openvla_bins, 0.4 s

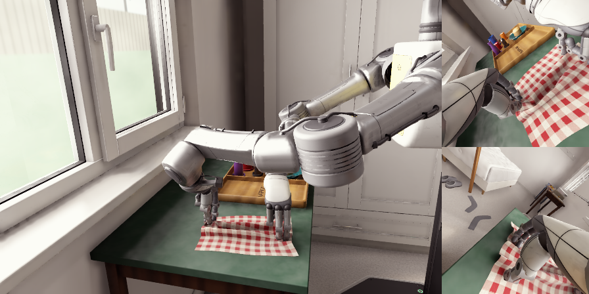R 166 226 878, 4 96 26, -16 27 -95, 59, tips 11 3 133, 25 81 135, 7 74 136, -11 43 71. L -32 203 906, 5 96 29, -29 29 -91, 0, tips 18 -48 132, 26 -60 136, 6 -56 134, -11 -47 60. Base. Camera 1242, -5 -96 -29

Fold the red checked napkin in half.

128 128 128 128 128 128 11 131 161 124 127 113 125 127 118 123 128 128 126 128 128 128 128 128 128 0 128 128 128 128 128 128 128 128 128 128 128 128 128 128 128
